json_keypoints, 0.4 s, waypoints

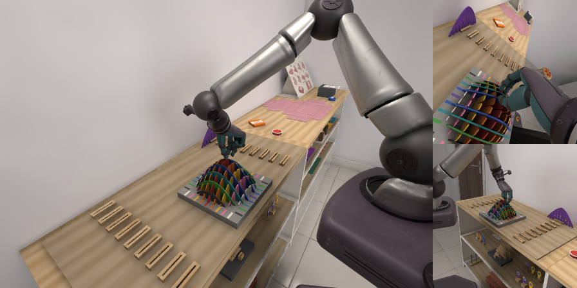R 498 99 143, 1 1 -100, 26 -97 -1, 11, tips 15 34 124, 24 61 125, 7 61 125, -10 40 66, -22 39 60. Base. Camera 14 503 524, 71 -52 -48, -61 -79 -5
{"arm": {"points": [497.5, 98.2, 262.8, 494.4, 114.5, 143.0, 502.6, 84.2, 142.7], "thumb": [14.7, 34.4, 123.8], "index": [23.9, 60.5, 125.3], "middle": [6.8, 61.3, 125.2], "ring": [-9.7, 39.9, 65.6], "little": [-21.5, 39.0, 59.8]}, "base": [0.0, 0.0, 0.000]}

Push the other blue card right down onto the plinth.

{"arm": {"points": [498.6, 97.3, 265.0, 493.8, 114.1, 145.0, 503.7, 80.0, 145.1], "thumb": [14.8, 30.3, 124.7], "index": [23.9, 60.6, 125.3], "middle": [6.7, 61.4, 124.6], "ring": [-9.7, 39.9, 65.2], "little": [-21.0, 39.0, 59.0]}, "base": [0.0, -0.1, 0.000]}
